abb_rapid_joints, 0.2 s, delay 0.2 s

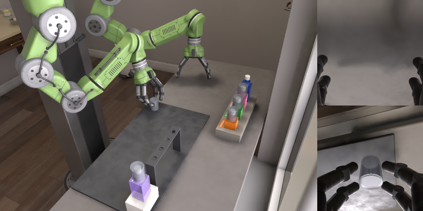R joints -53 -38 55 104 96 151 90, 317 -17 800, 32 -11 -94, 33 94 0, 36, tips 18 -26 146, 18 26 146, -18 26 147, -18 -26 146. L joints 12 -33 79 68 128 151 -61, 430 228 801, 3 -17 -99, 99 16 0, 126, tips 18 74 147, 18 -74 147, -18 -74 147, -18 74 147. Torso joints 604. Base. Camera 687 -863 1453, -31 74 -59, 94 34 -6
T_ROB_R: MoveAbsJ [-53.5,-37.7,55.2,104.2,96.0,151.4,89.9], vmax, fine, tool0;
T_ROB_R: g_MoveTo 35.9;
T_ROB_R: Set_thumb [18.2,-25.9,146.5];
T_ROB_R: Set_index [18.4,26.0,146.4];
T_ROB_R: Set_middle [-18.4,25.9,146.6];
T_ROB_R: Set_ring [-18.4,-26.0,146.5];
T_ROB_L: MoveAbsJ [12.0,-32.6,78.8,67.9,128.0,151.2,-61.0], vmax, fine, tool0;
T_ROB_L: g_MoveTo 126.1;
T_ROB_L: Set_thumb [18.4,74.0,146.6];
T_ROB_L: Set_index [18.4,-74.1,146.5];
T_ROB_L: Set_middle [-18.4,-74.1,146.5];
T_ROB_L: Set_ring [-18.4,74.1,146.5];
Set_torso [603.5];
Set_base [0.0,0.0,0.0];

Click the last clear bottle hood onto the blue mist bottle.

T_ROB_R: MoveAbsJ [-53.3,-37.0,53.7,104.7,96.9,150.5,90.7], vmax, fine, tool0;
T_ROB_R: g_MoveTo 29.5;
T_ROB_R: Set_thumb [18.2,-20.9,146.5];
T_ROB_R: Set_index [18.4,21.0,146.4];
T_ROB_R: Set_middle [-18.4,19.9,146.6];
T_ROB_R: Set_ring [-18.4,-21.0,146.5];
Set_base [0.0,-0.1,0.0];
